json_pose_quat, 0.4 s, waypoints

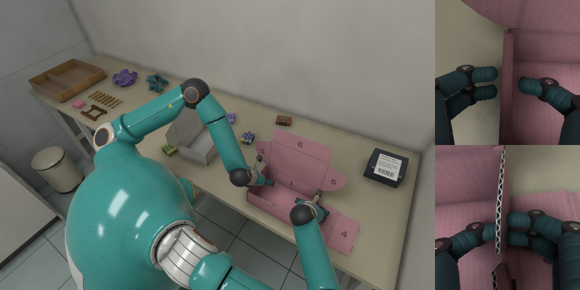R 527 -279 14, 65 17 -74, 22 -97 -2, 0, tips 0 -11 129, 12 6 130, -12 5 130. L 470 -67 41, 63 17 -76, 26 -97 0, 21, tips 0 20 129, 12 -18 130, -12 -19 131. Base. Camera 19 -471 855, 38 59 -71, 78 -61 -10
{"right": {"position": [0.527, -0.279, 0.014], "rotation": [0.051, -0.928, -0.100, -0.356], "gripper": 0.000, "thumb": [0.000, -0.011, 0.129], "index": [0.012, 0.006, 0.130], "middle": [-0.012, 0.005, 0.130]}, "left": {"position": [0.470, -0.067, 0.041], "rotation": [0.044, -0.930, -0.122, -0.343], "gripper": 0.021, "thumb": [0.000, 0.020, 0.129], "index": [0.012, -0.018, 0.130], "middle": [-0.012, -0.019, 0.131]}, "base": [0.000, 0.000, 0.000]}

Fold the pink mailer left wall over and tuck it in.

{"right": {"position": [0.528, -0.278, 0.018], "rotation": [0.052, -0.925, -0.101, -0.362], "gripper": 0.006, "thumb": [0.000, -0.015, 0.130], "index": [0.012, 0.010, 0.131], "middle": [-0.012, 0.009, 0.130]}, "left": {"position": [0.471, -0.067, 0.040], "rotation": [0.044, -0.931, -0.123, -0.342], "gripper": 0.006, "thumb": [0.000, 0.013, 0.129], "index": [0.012, -0.010, 0.130], "middle": [-0.012, -0.010, 0.131]}}
